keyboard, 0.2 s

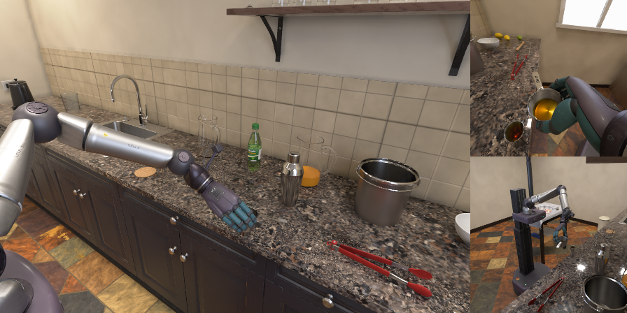R 25 498 635, 47 85 25, 59 -9 -80, 69, tips 15 6 124, 21 90 125, 4 90 125, -12 84 121, -27 86 110. Camera 638, 0 44 90, 100 -1 0

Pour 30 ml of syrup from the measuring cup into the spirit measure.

> d41 f12 s5 i2 e6 l2 x15
